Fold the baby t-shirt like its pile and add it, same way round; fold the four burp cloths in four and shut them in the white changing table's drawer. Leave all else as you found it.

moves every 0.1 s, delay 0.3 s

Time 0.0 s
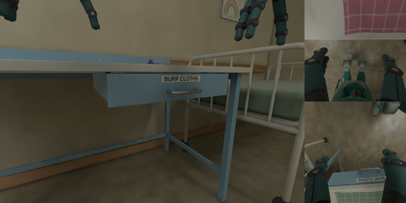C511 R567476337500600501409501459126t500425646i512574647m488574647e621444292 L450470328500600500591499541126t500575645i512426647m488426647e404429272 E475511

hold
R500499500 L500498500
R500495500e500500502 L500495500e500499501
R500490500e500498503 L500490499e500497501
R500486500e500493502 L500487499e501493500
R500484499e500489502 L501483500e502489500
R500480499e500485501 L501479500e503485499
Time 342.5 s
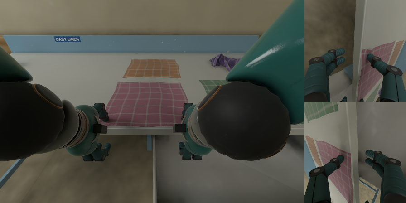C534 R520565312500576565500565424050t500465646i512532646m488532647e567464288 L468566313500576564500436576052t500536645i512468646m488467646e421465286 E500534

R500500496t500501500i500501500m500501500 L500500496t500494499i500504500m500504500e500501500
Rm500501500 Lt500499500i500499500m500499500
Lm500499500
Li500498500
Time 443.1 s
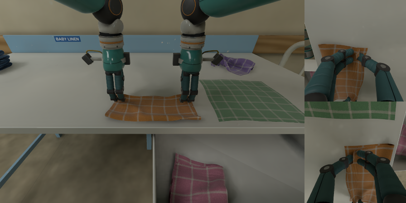C534 R525557344500600500499500400009t500487645i512513646m488512647e569477287 L473557345499600500500500600009t500513646i512488647m488488647e434470289 E500534

Rt500498500 Li500498500m500498500
hold
Rt500497500i500503500m500503500 Lt500503500i500497500m500496500
Rm500503500 Lt500503500i500497500m500497500
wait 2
Rt500496500i500503500m500504500 Lt500504500i500497500m500497500
Rm500503500 Li500497500
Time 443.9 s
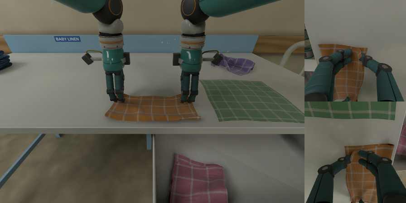C534 R525557344500600500499500400016t500483645i512516646m488516647e569477287 L473557345499600500500500600016t500517646i512484647m488484647e434470289 E500534

hold
Rt500499500
R500497501t500495500i500506500m500506500 L500497501t500505500i500494500m500494500
R500491501 L500490501
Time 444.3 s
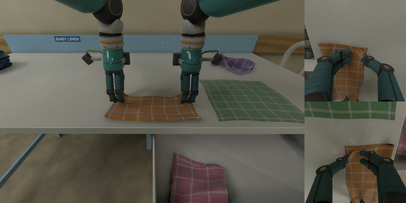C534 R525557344500600500499500400023t500479645i512519646m488519647e569477287 L473557345499600500500500600023t500521646i512481647m488481647e434470289 E500534

R500486502 L500485502
R500485502 L500485501
R498488501499496500500t500492500i500508500m500508500 L499489499501500500500
R495494499499490500500t500484500i500516500m500516500 L496493495503500500500
R493498498500487500500t500477500i500523500m500523500 L493497491504500500500
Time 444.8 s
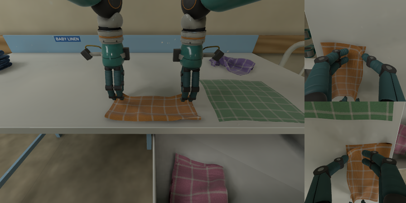C534 R525553344500600500499500400033t500474645i512524646m488525647e570475287 L473553346499600500500500600033t500526646i512475647m488476647e434468289 E500534

R492499498500485500500t500474500i500526500m500526500 L492498489504500500500
R492499498500485501500t500474500i500527500m500527500 L493497489504500500500
R492499498500485501500t500476500i500523500m500522500 L493497489504500500500e485485496
R492499498500485500500t500485500i500515500m500516499 L492497488504500499500
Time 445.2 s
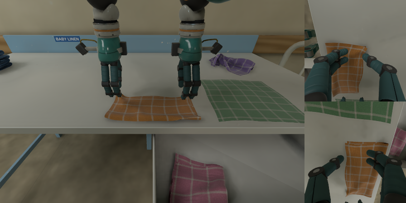C534 R523550344500600500511500401063t500459646i512539647m488539647e569474288 L472550344499600504500496600034t500526646i512475647m488475647e429463288 E500534

R491499498500486500500t500494500i500510499m500510499 L492496488504500499500
R491499497500486500500t500495499 L492497488503500500500
R490499497500485500500t500497500 L491496488503500500500
R490498498500485500500i500501500 L491496488504500500500
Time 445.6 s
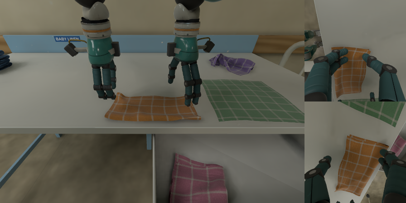C534 R519549343500600500534500406123t500429646i512569647m488569647e567474288 L469548339500599511500489599034t500526646i512475647m488475647e421457286 E500534

R490498498499486500500 L491497487504500500500
R491499498499486500500 L492497487504500500500
R491499497500485500500 L491496488504500500500
R490499497500485500500 L491496488504500500500
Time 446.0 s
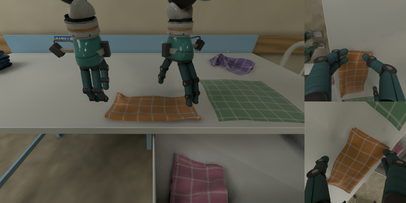C534 R515549342500600500554500416126t500425646i512574646m488574646e565474288 L465547334500599516500484599034t500526646i512475647m488475647e415452284 E500534

R490499497500485500500 L492496487504500500500
R490499498500486500500 L492497487504500500500
R490499498500486500500 L491497488504500500500
R491499497500485500500 L491497488504500500500
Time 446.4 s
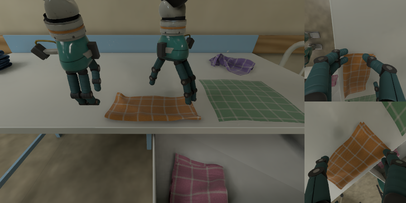C534 R511548341500600500571500430126t500425646i512574646m488574646e562473288 L461545328500597523500477597034t500526646i512475647m488475647e409448281 E500534

R491498498500485500500 L491497488504500500500e491492493
R491498498500486500500 L492497488504500501500
R491499498499486500500 L493496489504500500500
R491499498499485500500 L492497489504500500500
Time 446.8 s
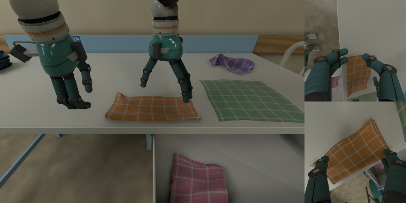C534 R507548339501600500585500447126t500425646i512574646m488574646e559473288 L458544323500596529500471596034t500526646i512475647m488475647e403445277 E500534

R492499498500485501500 L492498489504500500500
R492499497500486501500 L492498489504500500500
R493499497500486500500 L493497490504500500500
R493499498500485500500 L494497491504500500500
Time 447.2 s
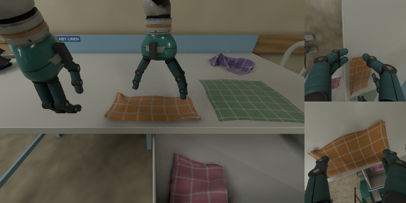C534 R503547339501600500595499468126t500425646i512574646m488574646e556473288 L454542318500594535501465594034t500526646i512475647m488475647e399443274 E500534

R493499499500485500500 L494498491504499500500
R494499499499489500500 L496498493503500500500
R498500499500495500500 L498499497
R500500500500499500500
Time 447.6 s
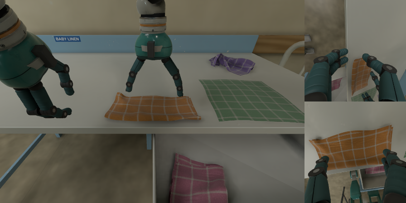C534 R500547338500600500599500490126t500425646i512574646m488574646e554473288 L451541314500591541501459591034t500526646i512475647m488475647e394443271 E500534

hold
hold
R500507499
R500514499
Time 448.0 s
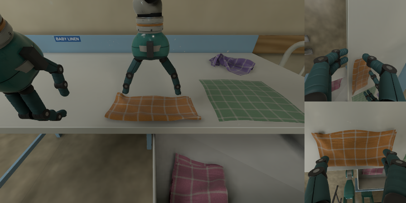C534 R498547337500600500600500500126t500425646i512574646m488574646e553473288 L450540312500590543501457590034t500526646i512475647m488475647e392443270 E500534

R499517498
R499516499
R500516499
R500515499
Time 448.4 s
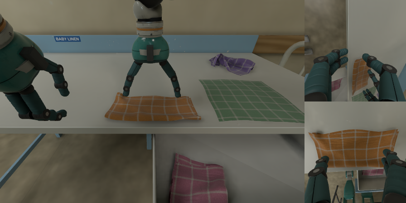C534 R498550337500600500600500500126t500425646i512574646m488574646e552475288 L450540312500590543501457590034t500526646i512475647m488475647e392443270 E500534

R500511500
R500508500
R500507500
R500506500
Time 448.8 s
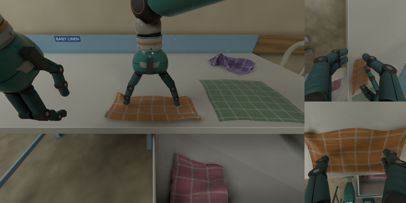C534 R498557336500600500600500499126t500425646i512574646m488574646e551479287 L450540312500590543501457590034t500526646i512475647m488475647e392443270 E500534

R500505500
Rt500501500
hold
hold
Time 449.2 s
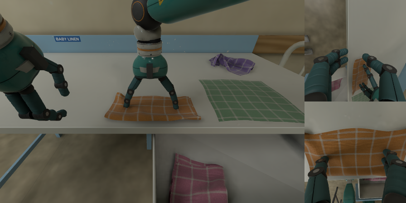C534 R498559337500600500600500499126t500424646i512574646m488574646e550480287 L450540312500590543501457590034t500526646i512475647m488475647e392443270 E500534

R500503501500507498500
R501503503500514498500t500502501 L500499501
R501503505500517499500t500503501
R501503506500518499500
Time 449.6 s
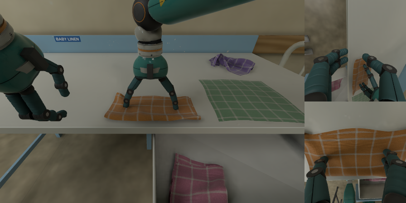C534 R498559337499600500600501498126t500423645i512574646m488574646e550481287 L450541312500590543501457590034t500526646i512475647m488475647e393444270 E500534

R501503506500518499500
R501503506501518499500t500504502i500499501
R501502506501518499500
R500502506500518499500i500498501
